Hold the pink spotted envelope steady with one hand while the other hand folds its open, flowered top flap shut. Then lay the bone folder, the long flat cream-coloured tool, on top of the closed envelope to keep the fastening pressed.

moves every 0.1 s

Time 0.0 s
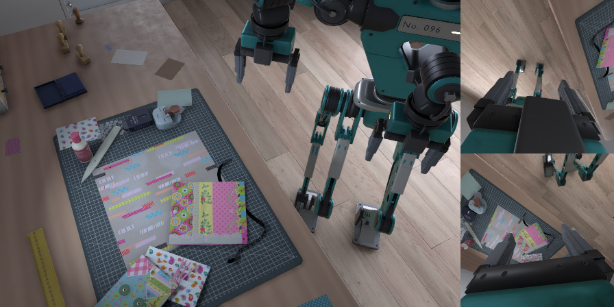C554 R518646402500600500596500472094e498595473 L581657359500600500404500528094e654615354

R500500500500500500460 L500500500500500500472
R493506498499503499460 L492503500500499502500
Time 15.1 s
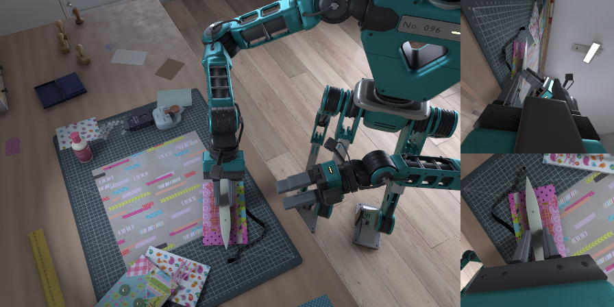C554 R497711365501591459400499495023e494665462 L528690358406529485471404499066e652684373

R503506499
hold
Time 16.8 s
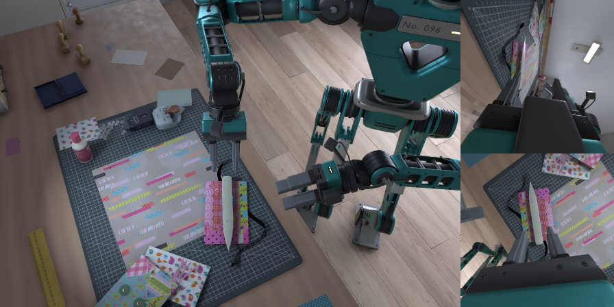C554 R497688376501591458400498495038e489647472 L528690358406529485471404499066e653684373

hold
hold
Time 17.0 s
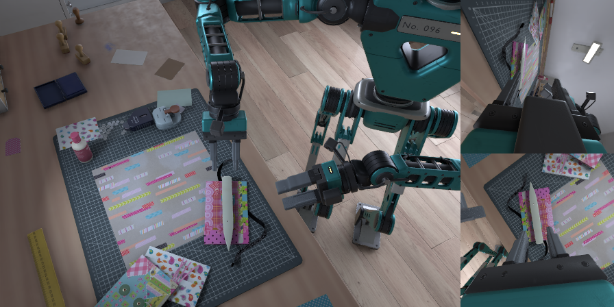C554 R497688376501591458400499495038e489646472 L528690358406529485470404499066e652684373

hold
hold
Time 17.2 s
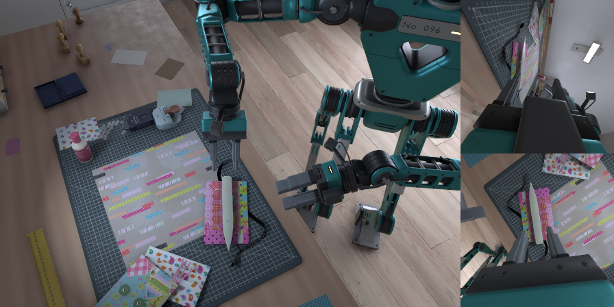C554 R497688376501591458400499495038e489646472 L528690358406529485471404499066e652684373

hold
hold
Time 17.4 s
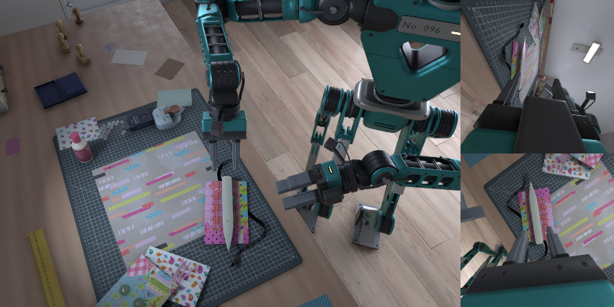C554 R497688376501591458400499495038e489646472 L528690358406529485471404499066e652684373

hold
hold
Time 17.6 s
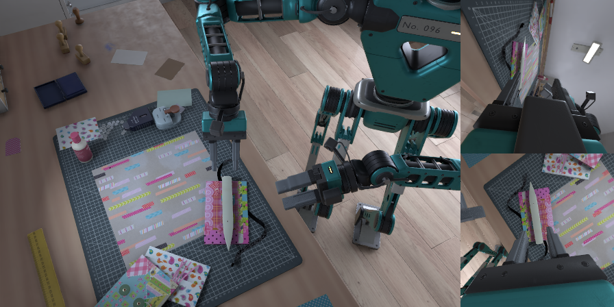C554 R497688376501591458400499495038e489646472 L528690358406529485471404499066e652684373

hold
hold
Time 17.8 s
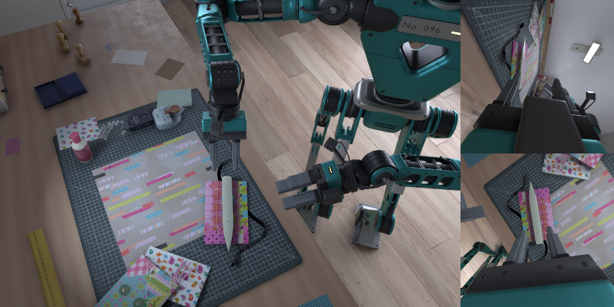C554 R497688376501591458400499495038e489646472 L528690358406529485471404499066e652684373

done
